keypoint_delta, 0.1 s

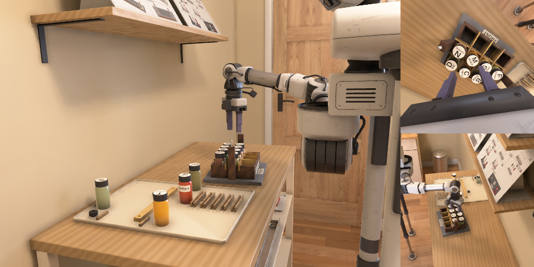R 128 242 1338, 0 100 0, 49 0 -87, 52. Base. Camera 422, -1 19 98, 100 4 0

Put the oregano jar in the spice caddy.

R467504458500500499500500499 B500500500
